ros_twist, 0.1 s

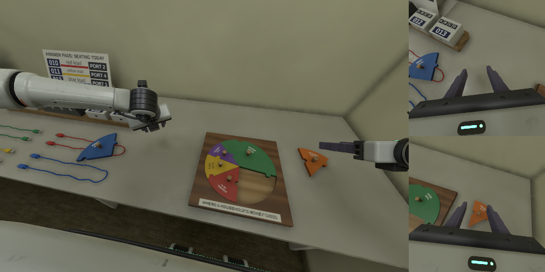R 503 -367 927, 67 12 -73, 18 -98 0, 60. L 523 297 885, 47 34 -81, 59 -81 1, 60. Base. Head 10 48. Camera 148 14 1289, 66 12 -74, 17 -98 0

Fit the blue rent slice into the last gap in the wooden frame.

right_twist: {linear: {x: 0.000, y: 0.000, z: 0.000}, angular: {x: 0.00, y: 0.00, z: 0.00}}
right_gripper: {position: 0.060}
left_twist: {linear: {x: -0.049, y: 0.184, z: -0.004}, angular: {x: 0.07, y: -0.04, z: 0.69}}
left_gripper: {position: 0.060}
cmd_vel: {linear: {x: 0.000, y: 0.000}, angular: {z: 0.00}}
head: {pan: 0.00, tilt: 0.00}
